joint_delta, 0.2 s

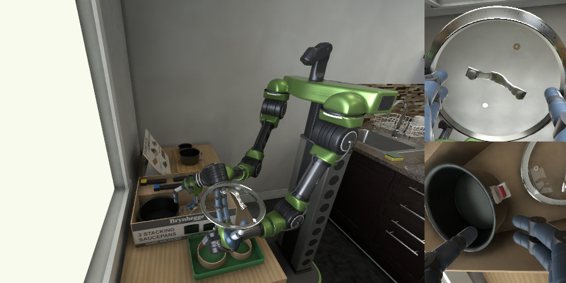R joints -39 34 82 -53 -79 -127, 667 80 151, 38 -16 -91, -85 34 -41, 44, tips 0 -31 146, 12 30 147, -12 30 147. L joints 9 17 78 -140 -87 86, 553 369 365, 0 0 100, -17 99 0, 122, tips 0 72 147, 12 -67 149, -12 -68 149. Torso joints 557. Base. Camera 730 784 768, -24 -88 -40, -97 25 3

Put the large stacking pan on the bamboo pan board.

R506482458493542545499t500500500i500500500m500500500 L500500502500502499504t500527484i500477489m500477489 B500500500
